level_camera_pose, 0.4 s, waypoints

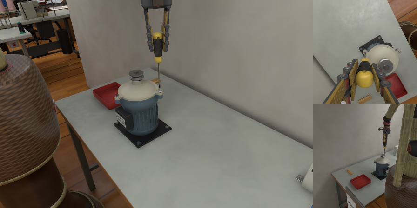R -6 241 727, 0 100 0, -99 0 -16, 31. Base. Camera 623, -3 55 83, 100 5 0
R498560432500600500401500484031 B500500500

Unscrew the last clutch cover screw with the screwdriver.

R499560431500600500404500528000
